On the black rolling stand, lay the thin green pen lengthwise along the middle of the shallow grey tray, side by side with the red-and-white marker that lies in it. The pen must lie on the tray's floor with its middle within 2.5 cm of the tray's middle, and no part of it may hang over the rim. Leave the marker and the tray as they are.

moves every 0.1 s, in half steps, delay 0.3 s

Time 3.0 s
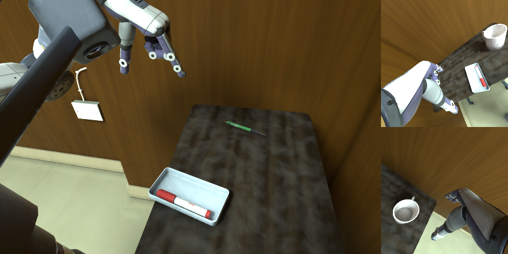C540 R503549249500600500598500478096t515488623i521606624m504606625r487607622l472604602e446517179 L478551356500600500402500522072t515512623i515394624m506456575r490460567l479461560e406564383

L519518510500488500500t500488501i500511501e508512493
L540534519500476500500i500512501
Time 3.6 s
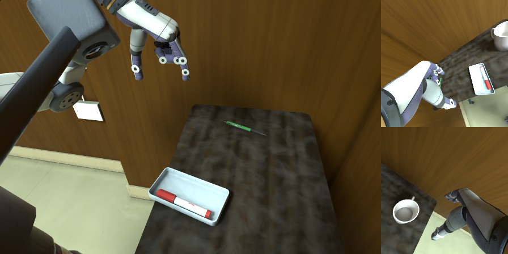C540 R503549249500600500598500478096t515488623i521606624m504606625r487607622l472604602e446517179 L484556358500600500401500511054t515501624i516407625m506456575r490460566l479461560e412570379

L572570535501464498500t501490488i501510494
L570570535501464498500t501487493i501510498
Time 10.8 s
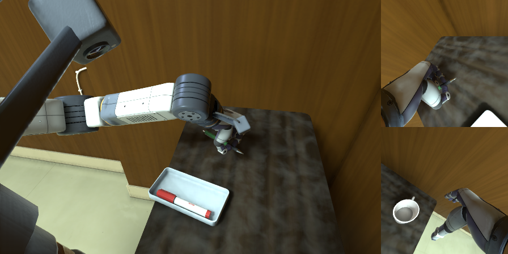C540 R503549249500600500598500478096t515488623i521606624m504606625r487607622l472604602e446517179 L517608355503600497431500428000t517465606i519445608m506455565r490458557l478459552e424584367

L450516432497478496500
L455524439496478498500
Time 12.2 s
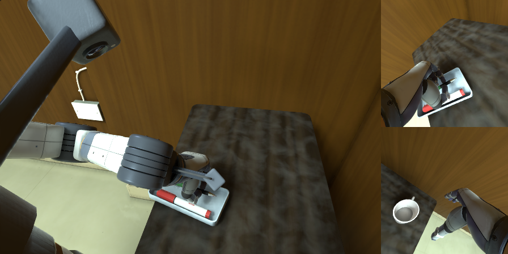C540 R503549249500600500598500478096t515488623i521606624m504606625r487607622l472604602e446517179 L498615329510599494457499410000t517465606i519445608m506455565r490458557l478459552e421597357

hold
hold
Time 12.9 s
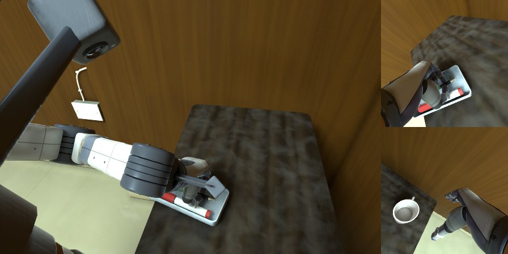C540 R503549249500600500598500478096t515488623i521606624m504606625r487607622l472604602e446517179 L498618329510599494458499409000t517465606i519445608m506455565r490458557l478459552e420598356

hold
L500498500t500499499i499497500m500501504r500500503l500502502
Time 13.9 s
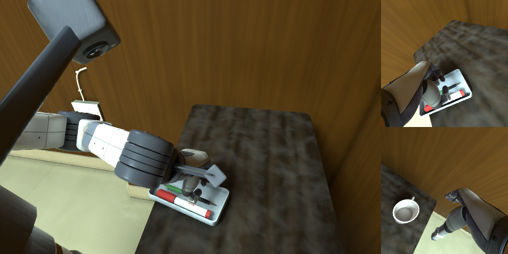C540 R504549249500600500598500478096t515488623i521606624m504606625r487607622l472604602e446517179 L499609328511599495457500410004t517467607i518439608m506457571r490459562l478461558e426587363

L469442486r500500502l501500500e515400519
L473454487e508424511
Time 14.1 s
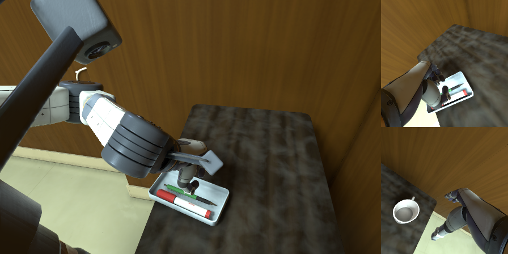C540 R504549249500600500598500478096t515488623i521606624m504606625r487607622l472604602e446517179 L497601327511599495457500410004t517467607i518439608m506457573r490459563l478461559e431571371

L476464489e502442508
L484480491499500502500e503468504
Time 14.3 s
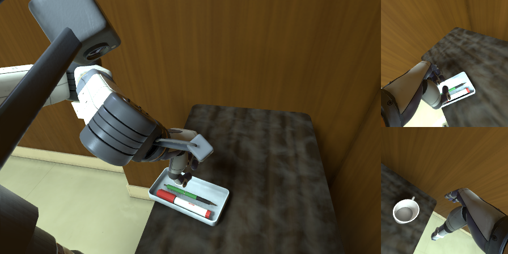C540 R503549249500600500598500478096t515488623i521606624m504606625r487607622l472604602e446517179 L493593326511599495457500410004t517467607i518439608m506457574r490459564l478461560e433559374

Le501488503
hold
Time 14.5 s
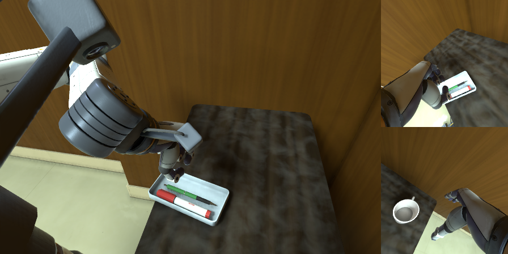C540 R503549249500600500598500478096t515488623i521606624m504606625r487607622l472604602e446517179 L490588324511599495458500409004t517467607i518439608m506457574r490459566l479461559e434550375

hold
hold
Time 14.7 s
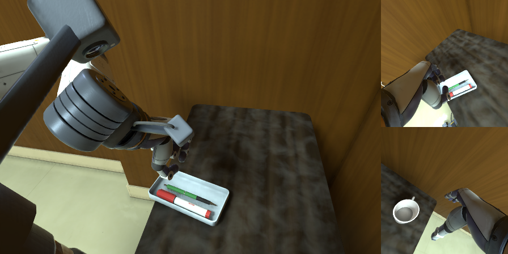C540 R503549249500600500598500478096t515488623i521606624m504606625r487607622l472604602e446517179 L488585323511599495458500409004t517467607i518439608m506457574r490459566l479461559e434546376

hold
hold
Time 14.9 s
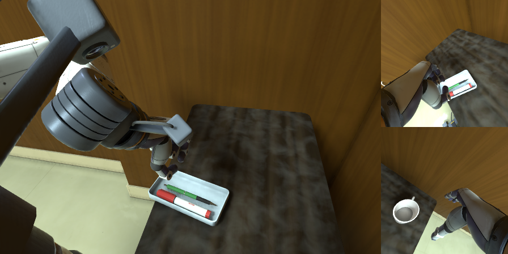C540 R503549249500600500598500478096t515488623i521606624m504606625r487607622l472604602e446517179 L488585323511599494458499409004t517467607i518439608m506457574r490459566l479461559e434546376

hold
hold
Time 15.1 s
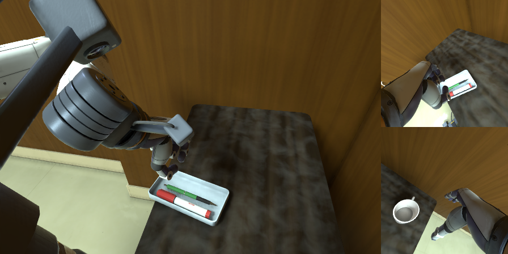C540 R503549249500600500598500478096t515488623i521606624m504606625r487607622l472604602e446517179 L488585323510599494458499409004t517467607i518439608m506457574r490459566l479461559e434546376

hold
hold
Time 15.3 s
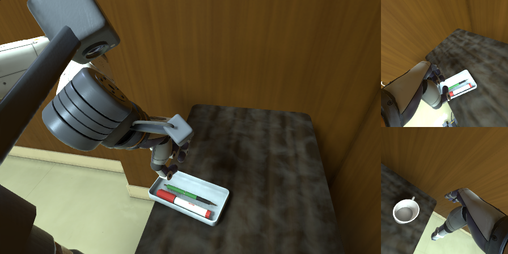C540 R503549249500600500598500478096t515488623i521606624m504606625r487607622l472604602e446517179 L488585323510599494458499409004t517467607i518439608m506457574r490459566l479461559e434546376

hold
hold
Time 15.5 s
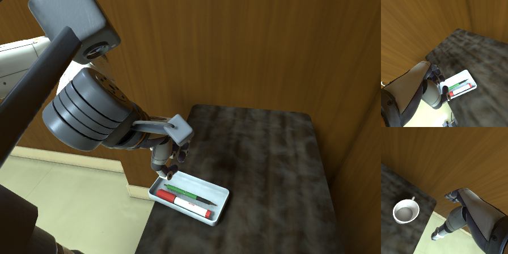C540 R503549249500600500598500478096t515488623i521606624m504606625r487607622l472604602e446517179 L488585323510599494458499409004t517467607i518439608m506457574r490459566l479461559e434546376

hold
hold
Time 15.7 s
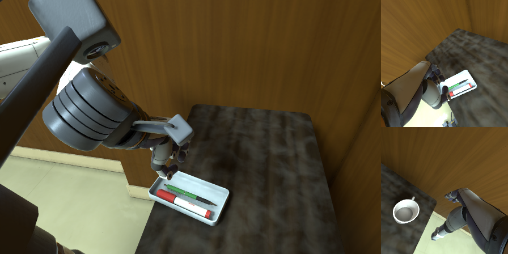C540 R503549249500600500598500478096t515488623i521606624m504606625r487607622l472604602e446517179 L488585323510599494458499409004t517467607i518439608m506457574r490459566l479461559e434546376

done
